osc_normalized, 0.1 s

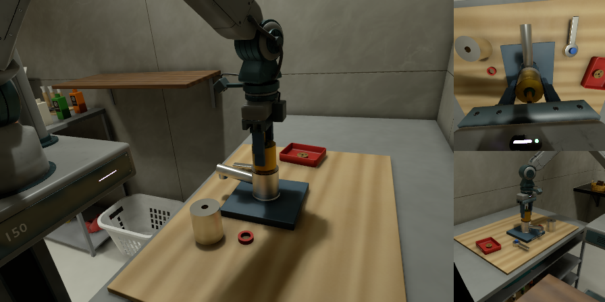R 487 275 133, -1 1 -100, -4 100 1, 50. Base. Camera 681 -249 392, -43 81 -40, 90 43 -10

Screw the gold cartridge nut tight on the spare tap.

[0.000, 0.000, 0.000, 0.000, 0.000, 0.000, 0.27, 0.000, 0.000, 0.000]
